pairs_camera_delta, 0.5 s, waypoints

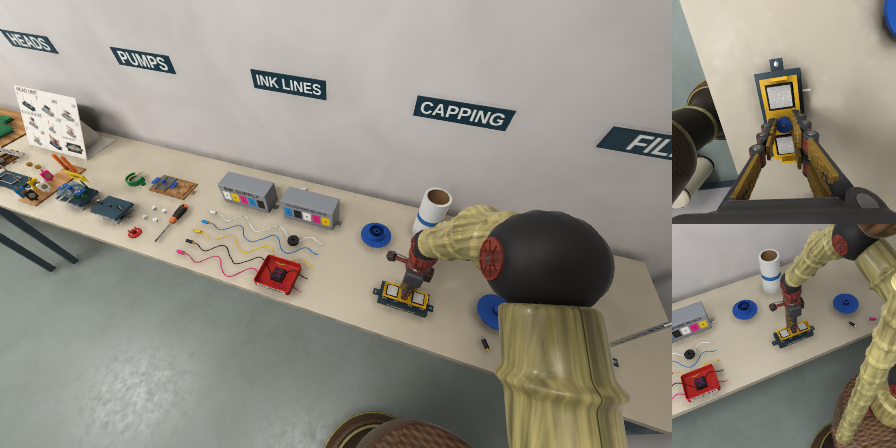R 236 226 922, 0 62 78, 41 -71 57, 23. Base. Camera 934, 0 -62 -78

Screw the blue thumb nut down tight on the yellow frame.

position x=+1 y=+1 z=-1 rotation rx=-0.1 ry=+0.5 rz=+0.5 grip=+25 | base forward=+0 left=+0 turn_left=+0.0
